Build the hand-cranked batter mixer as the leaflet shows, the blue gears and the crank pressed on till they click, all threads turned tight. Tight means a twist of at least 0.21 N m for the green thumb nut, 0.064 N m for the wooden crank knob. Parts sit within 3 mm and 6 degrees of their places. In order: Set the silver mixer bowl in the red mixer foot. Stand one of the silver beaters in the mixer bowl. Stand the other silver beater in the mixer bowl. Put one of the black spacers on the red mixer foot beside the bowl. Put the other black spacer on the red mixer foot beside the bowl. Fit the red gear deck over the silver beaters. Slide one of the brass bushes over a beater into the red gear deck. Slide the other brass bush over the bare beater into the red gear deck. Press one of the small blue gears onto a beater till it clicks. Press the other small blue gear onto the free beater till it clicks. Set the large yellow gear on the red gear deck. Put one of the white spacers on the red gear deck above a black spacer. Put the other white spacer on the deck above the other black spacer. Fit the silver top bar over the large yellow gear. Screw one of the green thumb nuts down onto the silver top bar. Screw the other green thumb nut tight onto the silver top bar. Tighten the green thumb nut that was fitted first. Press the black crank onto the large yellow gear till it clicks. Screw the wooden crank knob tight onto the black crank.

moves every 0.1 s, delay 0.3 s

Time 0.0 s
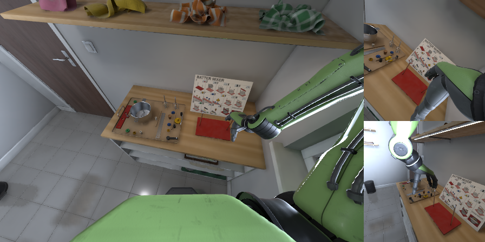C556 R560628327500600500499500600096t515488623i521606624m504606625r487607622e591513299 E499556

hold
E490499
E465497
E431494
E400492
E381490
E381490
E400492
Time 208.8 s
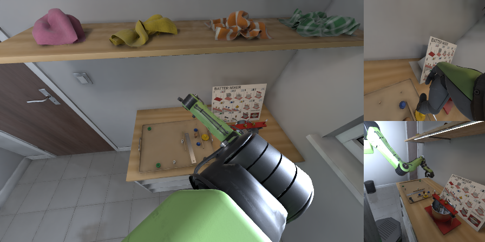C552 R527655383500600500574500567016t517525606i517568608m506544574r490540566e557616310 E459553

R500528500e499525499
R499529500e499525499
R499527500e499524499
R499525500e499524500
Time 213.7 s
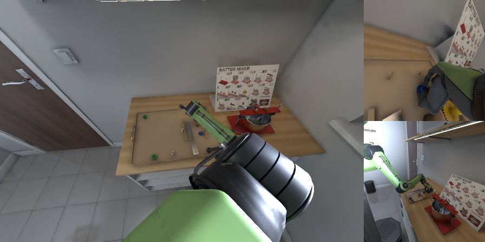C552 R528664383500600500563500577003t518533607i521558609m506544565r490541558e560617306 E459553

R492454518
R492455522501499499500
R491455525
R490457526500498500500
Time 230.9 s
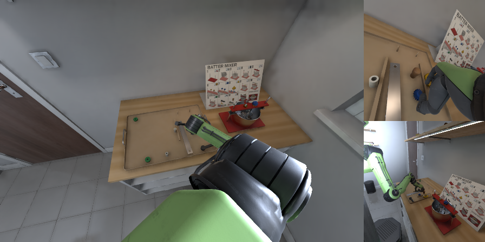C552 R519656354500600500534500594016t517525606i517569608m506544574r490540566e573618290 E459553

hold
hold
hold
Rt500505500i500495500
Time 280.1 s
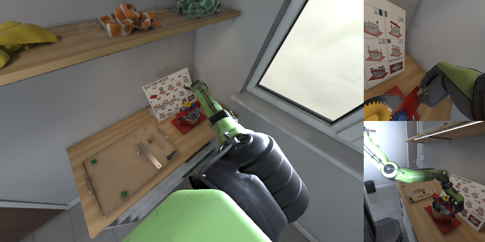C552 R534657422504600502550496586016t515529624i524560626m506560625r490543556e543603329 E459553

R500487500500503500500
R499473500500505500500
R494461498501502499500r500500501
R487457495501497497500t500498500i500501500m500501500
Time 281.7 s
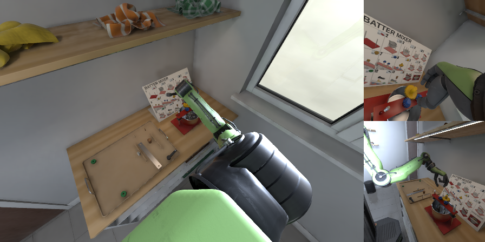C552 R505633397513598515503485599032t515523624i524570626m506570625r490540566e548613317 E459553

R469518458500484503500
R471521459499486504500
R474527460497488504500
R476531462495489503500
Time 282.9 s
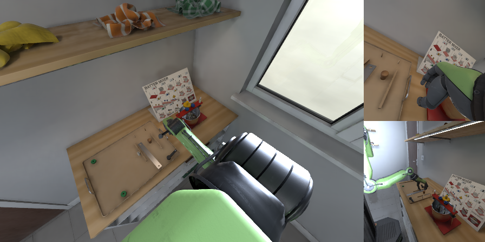C552 R478664357498600507459493591032t515523624i524570626m506570625r490540566e543632282 E459553

R499511497
R500504499
hold
hold
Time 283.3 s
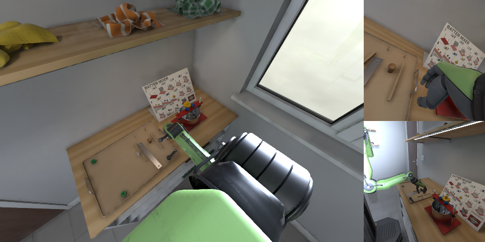C552 R477673354499600501458499591032t515523624i524570626m506570625r490540566e540633280 E459553

B500500503
B500500514
B500500531
R499500500 B500500548
R498500500 B500500561
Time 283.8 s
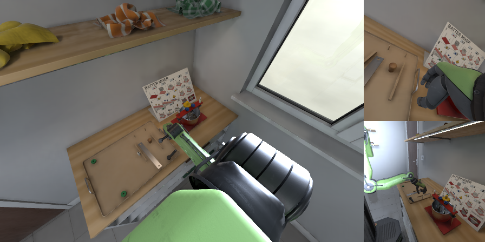C552 R477674354499600501458499591032t515523624i524570626m506570625r490540566e540633279 E459553

B500500569
B500500574
B500500573
B500500567
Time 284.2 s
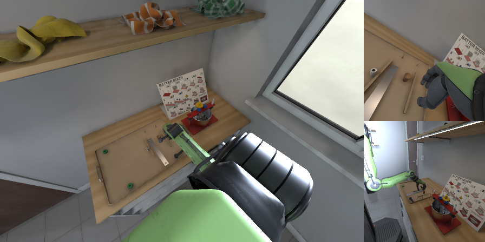C552 R477674354499600501458499591032t515523624i524570626m506570625r490540566e541633278 E459553

B500500556
B500500542
B500500525
hold
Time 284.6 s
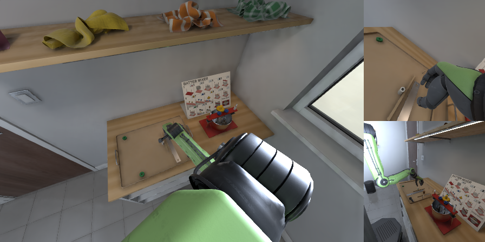C552 R477674354499600501458499591032t515523624i524570626m506570625r490540566e541633279 E459553

R501500500
hold
hold
hold
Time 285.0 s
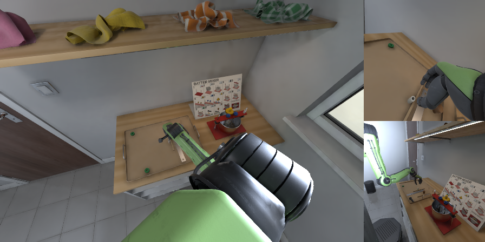C552 R477674354499600501458499591032t515523624i524570626m506570625r490540566e540633279 E459553

R497508499500499500500
R495516498500497500500
R496518498499498500500
R499514499499499499500
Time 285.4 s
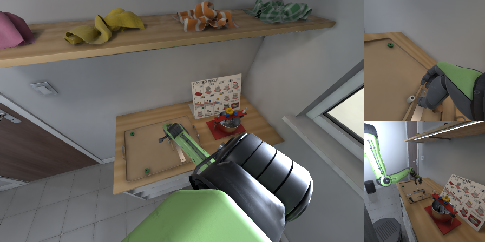C552 R477674354499600501458498591032t515523624i524570626m506570625r490540566e540633279 E459553

R500508500
hold
hold
hold
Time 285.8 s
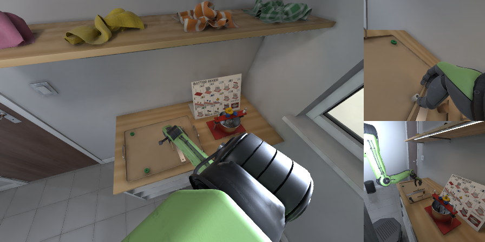C552 R476680354500600500456500590032t515523624i524570626m506570625r490540566e538633278 E459553

R501509499
R502517499
R502521499500500500500
R500518500500499500500
R500515499
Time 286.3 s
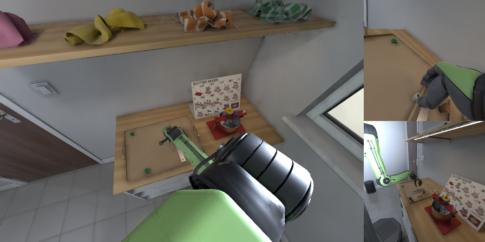C552 R476683353500600500456500590032t515523624i524570626m506570625r490540566e538633278 E459553

R499511500
R500506500
hold
hold
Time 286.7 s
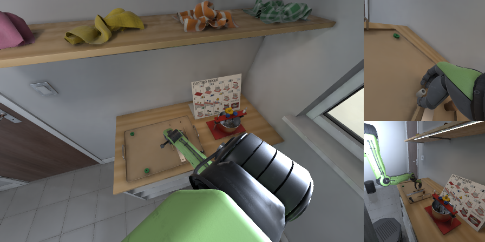C552 R477690353500600500455500589032t515523624i524570626m506570625r490540566e538633278 E459553

Rt500504501i500494500m500495500
hold
Rt500505500i500494500m500495500
Rt500506500i500494500m500495500
Rt500506500i500494500m500495500
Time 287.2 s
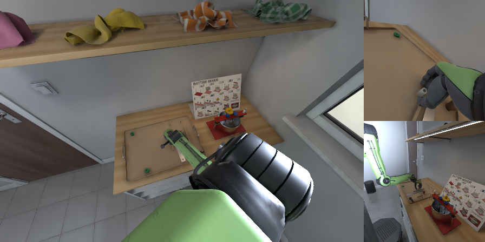C552 R477691353500600500455500589028t515525625i524568626m506568625r490540566e537633278 E459553

Rt500505500i500494500m500495500
Rt500506500i499494500m500494500
Rt500506500i499494500m500494500
Rt500501500i500493500m500497500
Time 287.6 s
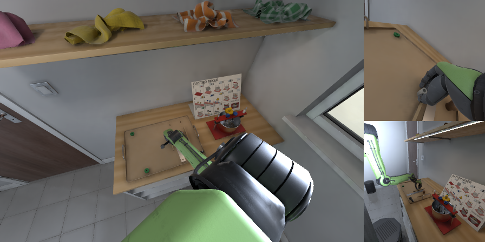C552 R477691353500600500455500589014t515531625i524560626m506562626r490540566e537633278 E459553

Rt501506498i500497498m500497498
R500501499500500500500t501513495i499495497m499495497r500500498
Rt502518493i498495496m499493496r500500497
Rt502514496i498495498m500495498
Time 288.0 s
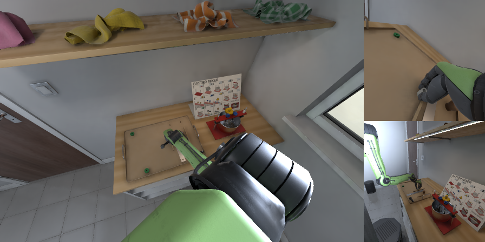C552 R477691353500600500455500589009t515532625i525555627m507558626r490540566e537633278 E459553

Rt502511496m500494497r500500497
Ri498493498r500500497
Rt502512496i498492497
Rr500500497
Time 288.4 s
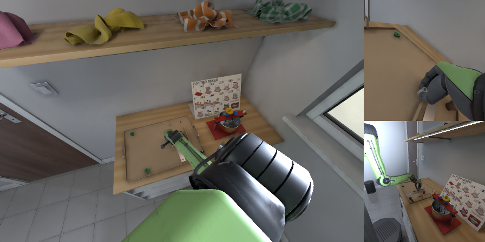C552 R477691353500600500455500589006t515536624i524556626m506558626r490540563e537633278 E459553

Rt502513496
R500497501t502514496m500493497r500501497
R500486502500501500500
R501473505501503501500
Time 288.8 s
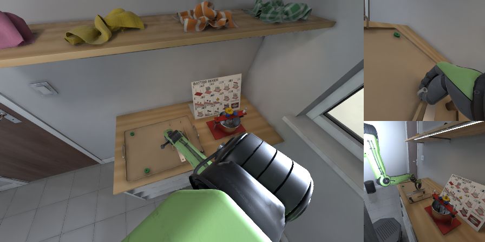C552 R477691353500600500455500589006t515535624i524555625m506558625r490540559e537633278 E459553

R505462510501505501500t502515495r500501499
R509457516501508500500
R513455523501511500500i498492497r500501499
R516458527500513499500t503516495
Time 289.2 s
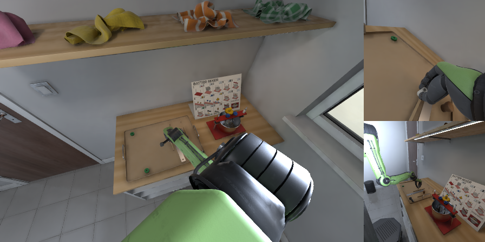C552 R477684355499600501457499590006t514535624i524555625m506558625r490541557e538633278 E459553

R519460530500515499500m499492497
R521462530500517499500t503516494m499492496
R523465529500518499500t503516494i498491497
R523468528500518499500
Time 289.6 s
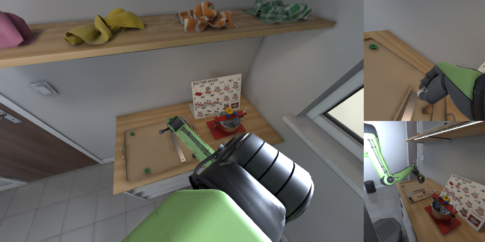C552 R482666364500600501472499596006t514535624i524555625m506558625r490543556e542631287 E459553

R523471527500518499500
R523473525500519499500
R522476523500518500500
R521479520500517500500
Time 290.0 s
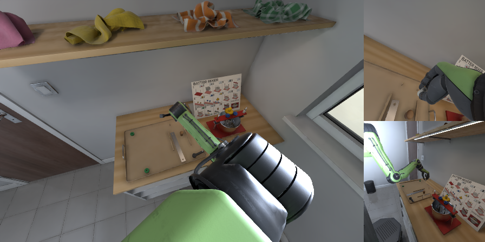C552 R491652376501600501497499600006t514536624i524556626m506558625r490543556e544626300 E459553

R519482517500515500500
R516485513500514500500
R513488510500512501500
R510491507500510501500
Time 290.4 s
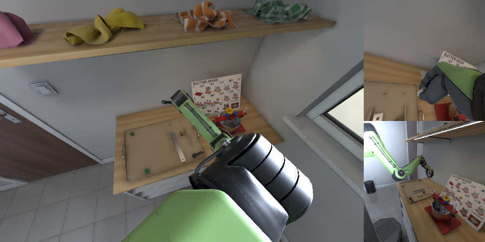C552 R500643384501600501522499598006t514536624i524556626m506558625r490543556e544620310 E459553

R508494504500507500500
R505496502500505500500
R503498501
R501499501
